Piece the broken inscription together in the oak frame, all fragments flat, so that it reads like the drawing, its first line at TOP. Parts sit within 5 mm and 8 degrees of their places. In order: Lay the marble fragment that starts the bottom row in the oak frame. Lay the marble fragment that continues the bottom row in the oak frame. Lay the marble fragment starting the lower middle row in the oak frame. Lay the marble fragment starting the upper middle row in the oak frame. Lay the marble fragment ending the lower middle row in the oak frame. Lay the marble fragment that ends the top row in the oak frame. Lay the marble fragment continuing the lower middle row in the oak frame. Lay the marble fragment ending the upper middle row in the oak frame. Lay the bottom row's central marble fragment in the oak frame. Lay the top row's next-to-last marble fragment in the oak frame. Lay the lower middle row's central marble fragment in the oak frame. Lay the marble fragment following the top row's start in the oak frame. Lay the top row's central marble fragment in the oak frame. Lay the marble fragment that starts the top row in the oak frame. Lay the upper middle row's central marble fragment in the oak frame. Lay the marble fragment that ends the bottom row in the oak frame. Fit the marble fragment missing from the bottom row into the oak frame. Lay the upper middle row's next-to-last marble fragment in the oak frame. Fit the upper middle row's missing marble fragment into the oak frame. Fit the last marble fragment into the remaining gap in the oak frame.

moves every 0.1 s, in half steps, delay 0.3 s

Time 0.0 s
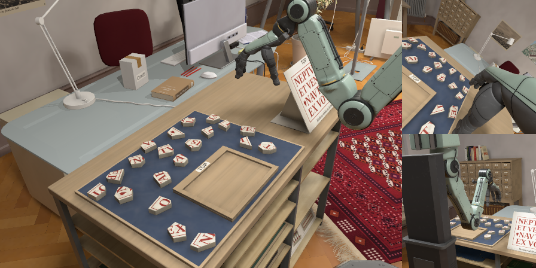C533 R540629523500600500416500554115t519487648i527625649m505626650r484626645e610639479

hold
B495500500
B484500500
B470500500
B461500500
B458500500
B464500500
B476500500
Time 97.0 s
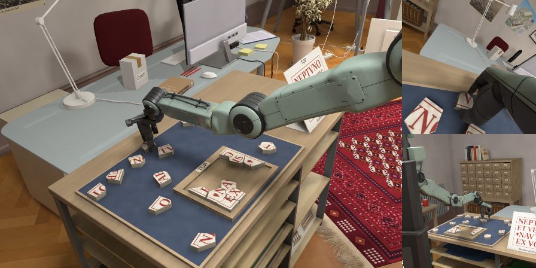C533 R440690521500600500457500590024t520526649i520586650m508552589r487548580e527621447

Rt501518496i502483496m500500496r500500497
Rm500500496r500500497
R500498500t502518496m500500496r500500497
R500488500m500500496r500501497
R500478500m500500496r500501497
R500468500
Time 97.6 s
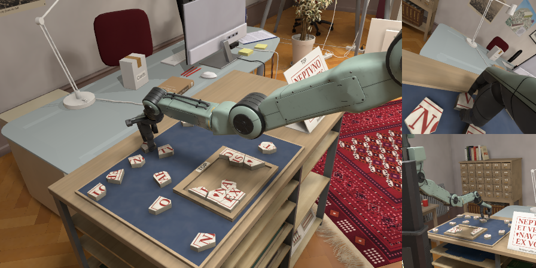C533 R440690521500600500457500590022t519527648i520584650m508552583r487549575e527621447

R500460498m500501497r500501497
R500462500
R500470500
R500482500m500501499r500501498
hold
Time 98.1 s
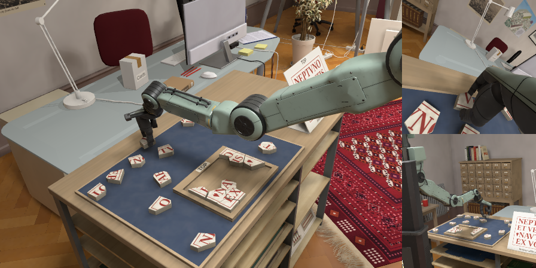C533 R440683521500600500457500590022t520527648i520584650m508553578r487550570e527622446

hold
B499500500
B492500500
B482500500
B476500500
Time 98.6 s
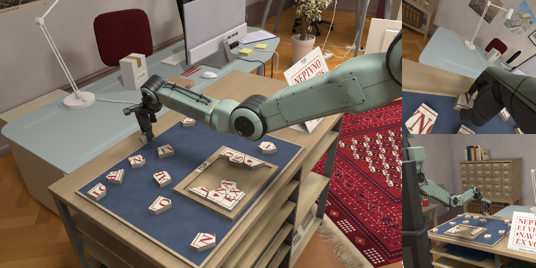C533 R440679521500600500457500590023t520527648i520584650m508554576r487551567e527622446

B480500500
hold
hold
hold
hold
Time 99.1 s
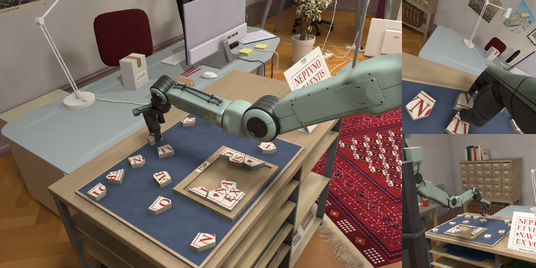C533 R449679519500600500457500590023t520527648i520584650m508554576r487551567e536622444

hold
hold
hold
hold
hold
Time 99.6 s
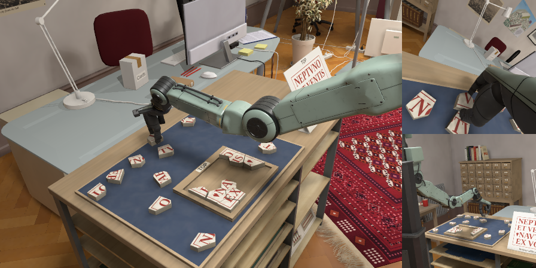C533 R448679519500600500457500590023t520527648i520584650m508554576r487551567e535622444

hold
R508492494
R515492489
R528494478500498500500
R541492467500496500500
